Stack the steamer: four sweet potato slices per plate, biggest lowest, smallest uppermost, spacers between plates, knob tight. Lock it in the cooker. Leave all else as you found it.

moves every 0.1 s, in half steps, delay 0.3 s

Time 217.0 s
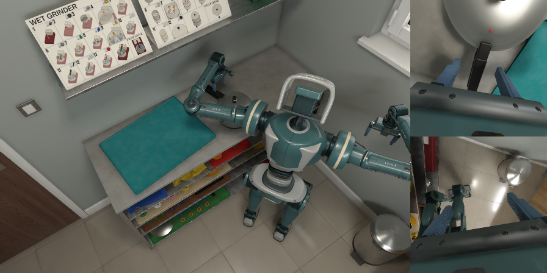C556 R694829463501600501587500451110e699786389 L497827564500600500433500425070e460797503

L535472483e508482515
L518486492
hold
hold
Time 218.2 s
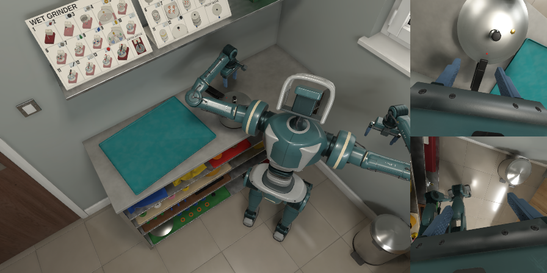C556 R694829463501600501587500451110e699786389 L511812557500600500433500425070e463790509

hold
hold
hold
hold
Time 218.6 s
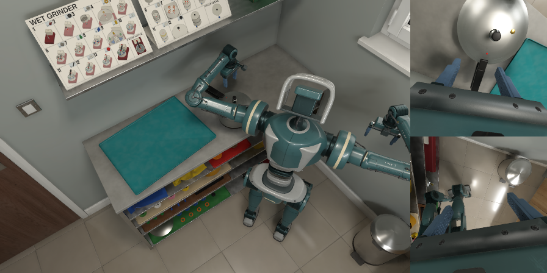C556 R694829463501600501587500451110e699786389 L511812557500600500433500425070e463790509

done
